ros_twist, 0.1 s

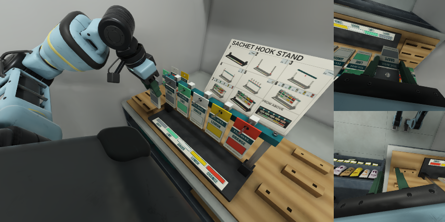R 393 -163 1069, 0 0 -100, -34 94 0, 32. L 385 409 1046, 38 1 -93, 0 100 1, 54. Base. Head 51 41. Camera 175 65 1296, 47 58 -66, 78 -63 0

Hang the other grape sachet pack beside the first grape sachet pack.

right_twist: {linear: {x: 0.000, y: 0.000, z: 0.000}, angular: {x: 0.00, y: 0.00, z: 0.00}}
right_gripper: {position: 0.032}
left_twist: {linear: {x: 0.011, y: -0.072, z: 0.000}, angular: {x: 0.03, y: 0.00, z: -0.07}}
left_gripper: {position: 0.044}
cmd_vel: {linear: {x: 0.000, y: 0.000}, angular: {z: 0.00}}
head: {pan: 0.00, tilt: 0.00}
